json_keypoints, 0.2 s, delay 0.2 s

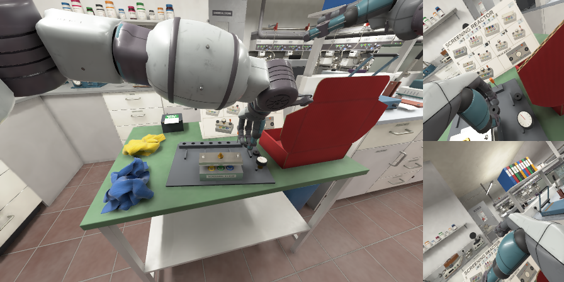R 651 -364 452, 78 57 -26, 62 -75 24, 119, tips 21 -14 152, 30 130 154, 6 130 155. L 675 -235 116, 0 0 -100, -100 -2 0, 20, tips 21 -36 153, 34 -77 155, 9 -76 154. Camera 265 -18 404, 83 -16 -54, -19 -98 0
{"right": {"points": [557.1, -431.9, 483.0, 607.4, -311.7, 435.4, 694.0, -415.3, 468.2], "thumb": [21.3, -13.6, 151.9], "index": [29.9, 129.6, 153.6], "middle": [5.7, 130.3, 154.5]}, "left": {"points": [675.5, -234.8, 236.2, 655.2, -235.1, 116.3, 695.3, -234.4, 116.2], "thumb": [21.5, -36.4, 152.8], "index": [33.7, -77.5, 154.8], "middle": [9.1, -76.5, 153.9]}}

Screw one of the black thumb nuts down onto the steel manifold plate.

{"right": {"points": [556.6, -430.9, 483.6, 606.8, -310.8, 435.9, 693.5, -414.3, 468.8]}, "left": {"points": [642.4, -190.3, 248.0, 628.9, -190.6, 128.1, 654.4, -190.2, 127.9], "thumb": [22.4, -47.4, 149.9], "index": [32.7, -70.5, 152.8], "middle": [9.0, -72.8, 152.3]}}
